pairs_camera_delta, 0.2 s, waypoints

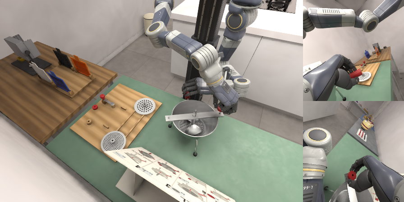R 286 28 643, 5 65 76, 81 42 -42, 22, tips 15 27 124, 24 64 125, 6 64 125, -10 43 56, -22 42 51. L 174 -58 784, -67 27 70, 74 35 58, 18, tips 15 -31 124, 21 -63 125, 3 -64 125, -12 -63 122, -28 -61 110. Base. Camera 710, -5 -65 -76

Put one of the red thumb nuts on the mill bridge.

R: position x=+1 y=+1 z=+0 grip=-15 thumb thumb_x=+1 thumb_y=+12 thumb_z=-3 index index_x=-1 index_y=-7 index_z=-2 middle middle_x=+0 middle_y=-5 middle_z=-2 ring ring_x=+0 ring_y=+0 ring_z=+0 little little_x=+0 little_y=+0 little_z=+0 | L: position x=+0 y=+0 z=+1 rotation rx=+0.2 ry=+0.0 rz=-0.1 grip=-15 thumb thumb_x=+0 thumb_y=-10 thumb_z=-2 index index_x=+0 index_y=+6 index_z=-2 middle middle_x=+0 middle_y=+4 middle_z=-2 ring ring_x=+0 ring_y=+2 ring_z=-1 little little_x=+1 little_y=+2 little_z=-1 | base forward=+0 left=+0 turn_left=+0.0
